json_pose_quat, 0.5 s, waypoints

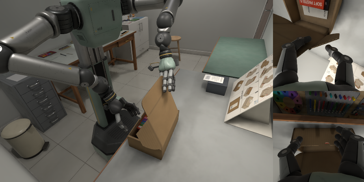R 496 -264 847, 51 18 -84, -31 95 1, 93, tips 0 -56 145, 23 55 147, 0 55 147, -23 55 146. L 615 -82 976, 41 -35 -84, -13 89 -43, 106, tips 0 29 145, 23 -28 147, 0 -94 136, -23 -94 135. Base. Camera 874 -616 1388, -55 61 -58, 78 62 -9
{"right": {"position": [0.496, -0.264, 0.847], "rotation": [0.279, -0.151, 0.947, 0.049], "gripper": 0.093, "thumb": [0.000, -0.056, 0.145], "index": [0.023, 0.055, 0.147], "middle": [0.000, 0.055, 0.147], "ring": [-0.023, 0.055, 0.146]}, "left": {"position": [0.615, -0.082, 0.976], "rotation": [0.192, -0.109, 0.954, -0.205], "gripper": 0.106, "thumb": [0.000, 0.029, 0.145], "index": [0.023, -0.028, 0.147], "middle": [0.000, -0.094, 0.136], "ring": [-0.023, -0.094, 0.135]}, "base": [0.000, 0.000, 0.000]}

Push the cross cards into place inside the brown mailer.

{"right": {"position": [0.491, -0.252, 0.910], "rotation": [0.214, -0.145, 0.945, 0.199], "gripper": 0.086, "thumb": [0.000, -0.052, 0.145], "index": [0.023, 0.050, 0.147], "middle": [0.000, 0.051, 0.147], "ring": [-0.023, 0.050, 0.146]}, "left": {"position": [0.614, -0.082, 0.977], "thumb": [0.000, 0.030, 0.145]}}
